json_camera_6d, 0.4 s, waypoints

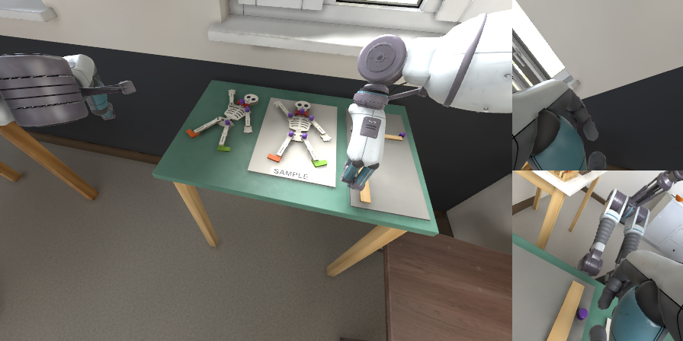R 237 9 538, 0 57 82, -30 78 -55, 13, tips 24 34 133, 26 81 135, 8 54 93. L -371 -168 524, -21 24 95, 44 89 -12, 8, tips 25 -38 133, 26 -79 136, 9 -54 93. Base. Camera 474, 0 -59 -81
{"right": {"position": [0.237, 0.009, 0.538], "rotation": [0.954, 0.246, -0.170, -0.299, 0.783, -0.546], "gripper": 0.013, "thumb": [0.024, 0.034, 0.133], "index": [0.026, 0.081, 0.135], "middle": [0.008, 0.054, 0.093]}, "left": {"position": [-0.371, -0.168, 0.524], "rotation": [0.874, -0.390, 0.289, 0.438, 0.890, -0.124], "gripper": 0.008, "thumb": [0.025, -0.038, 0.133], "index": [0.026, -0.079, 0.136], "middle": [0.009, -0.054, 0.093]}, "base": [0.000, 0.000, 0.000]}

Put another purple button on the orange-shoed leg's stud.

{"right": {"position": [0.249, 0.027, 0.545], "rotation": [0.959, 0.227, -0.172, -0.285, 0.778, -0.560], "gripper": 0.013, "thumb": [0.024, 0.034, 0.133], "index": [0.026, 0.081, 0.135], "middle": [0.008, 0.054, 0.092]}, "left": {"position": [-0.371, -0.168, 0.524], "rotation": [0.874, -0.390, 0.289, 0.438, 0.890, -0.125], "gripper": 0.009, "thumb": [0.025, -0.038, 0.133], "index": [0.026, -0.079, 0.136], "middle": [0.009, -0.054, 0.093]}, "base": [0.000, 0.000, 0.000]}
